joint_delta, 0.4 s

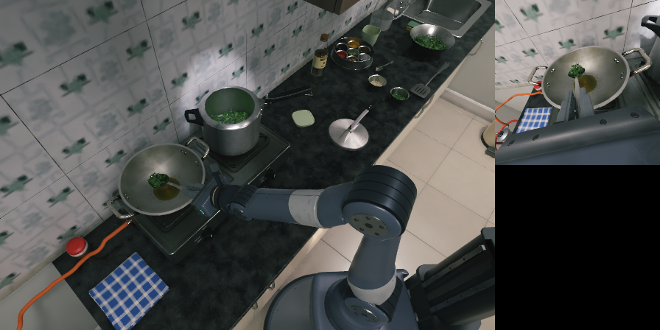R joints 33 21 107 2 -9 -2, 516 -297 1066, 73 -48 -48, -55 -84 0, 13. Torso joints 499. Camera 369 193 1873, -2 -58 -82, -100 4 0

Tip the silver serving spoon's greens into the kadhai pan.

R497504498490502666492
